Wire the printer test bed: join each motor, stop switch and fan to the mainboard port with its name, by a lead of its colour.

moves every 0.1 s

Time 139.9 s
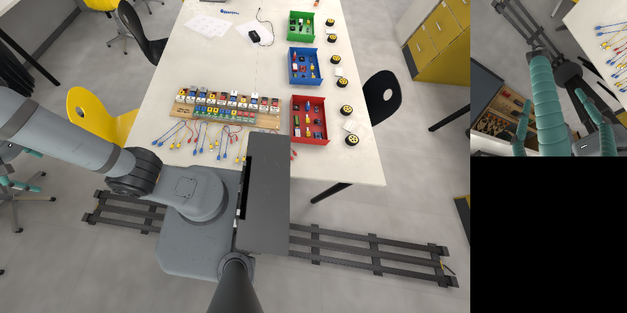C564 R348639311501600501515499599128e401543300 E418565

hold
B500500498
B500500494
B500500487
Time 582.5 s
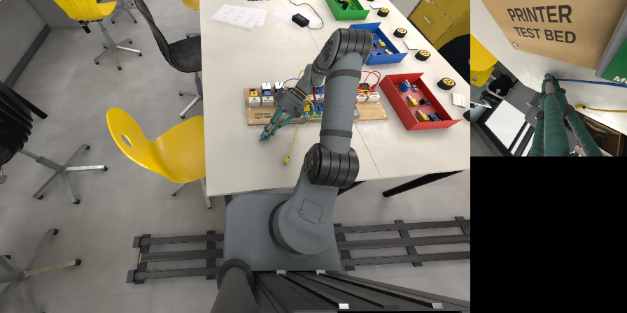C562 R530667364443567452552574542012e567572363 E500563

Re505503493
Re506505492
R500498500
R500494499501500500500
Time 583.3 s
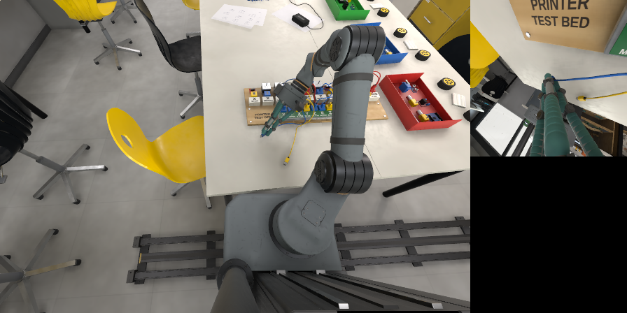C562 R530657364449573455554568550012e565564354 E500563

R498460506510490489500
R498462509511489489500
R499465512511489489500
R500467514512490490500
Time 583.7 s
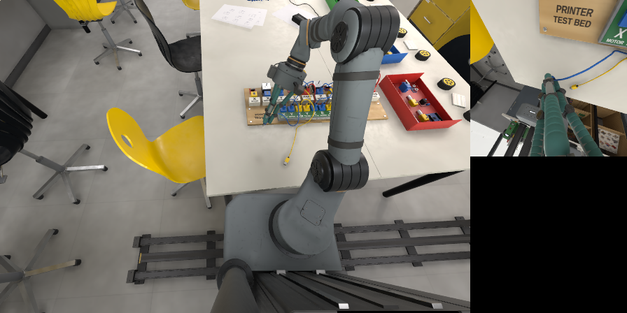C562 R529641368469587462555549568012e557551344 E500563

R501470517513490490500
R502473519513489491500
R503476521513489491500
R503479523513490491500
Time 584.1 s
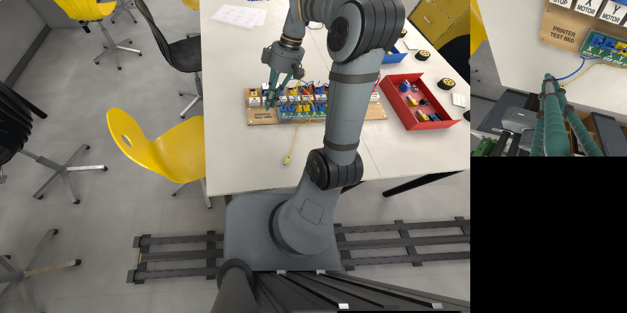C562 R530629376487597477548526584012e551545337 E500563

R503482525514490492500
R503486526515490493500
R504489528516490493500
R505492529516490493500
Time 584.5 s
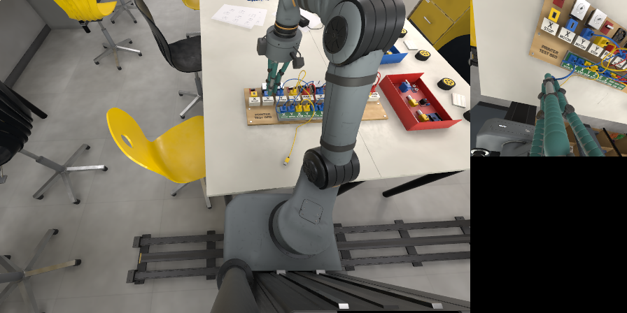C562 R532622387500600498537502593012e548543333 E500563

R505496529516490494500
R504500529516490495500
R506505529517491496500
R506509529517491496500
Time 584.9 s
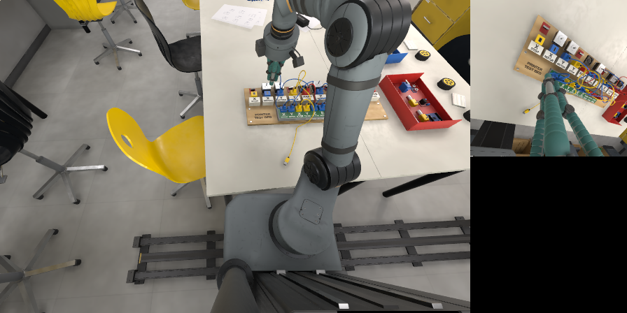C562 R534622398507598519524480595012e548541329 E500563

R505513527517490497500e509501492
R505517526517490497500e510503493
R506523523517491498500
R505528521517491499500
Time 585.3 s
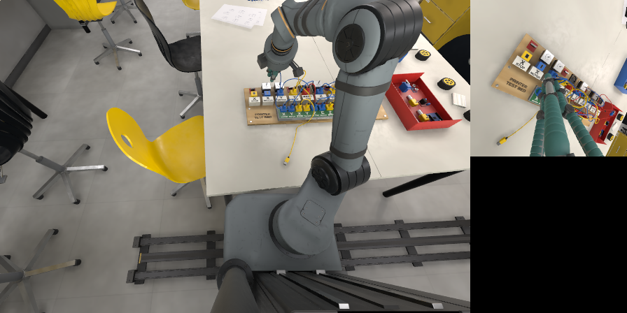C562 R537629411508588546507454588012e551542327 E500563

R503531516516491499500
R502532510514491500500e512520499
R500531504511492501500
R500526501508494501500
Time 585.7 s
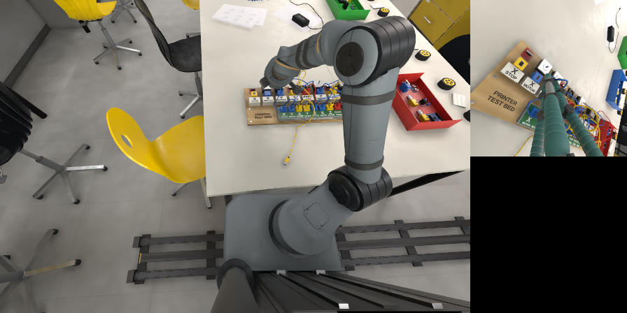C562 R538642417502577564495436577012e554550327 E500563

R499519500506496501500
R500510500
hold
hold
